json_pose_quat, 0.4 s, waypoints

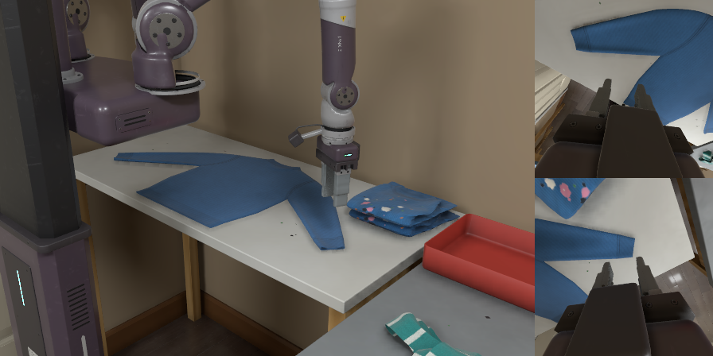R 318 -390 116, -1 0 -100, -44 -90 0, 44. L 347 262 185, 0 -1 -100, 43 -90 1, 44. Base. Camera -602 -1049 624, 68 63 -38, 68 -73 0
{"right": {"position": [0.318, -0.390, 0.116], "rotation": [0.000, -0.974, 0.227, 0.004], "gripper": 0.044}, "left": {"position": [0.347, 0.262, 0.185], "rotation": [0.003, 0.975, 0.220, -0.003], "gripper": 0.044}, "base": [0.000, 0.000, 0.000]}

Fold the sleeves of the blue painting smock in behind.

{"right": {"position": [0.314, -0.385, 0.062], "rotation": [0.001, -0.943, 0.333, 0.006]}, "left": {"position": [0.325, 0.377, 0.068], "rotation": [0.003, 0.943, 0.332, -0.001]}}
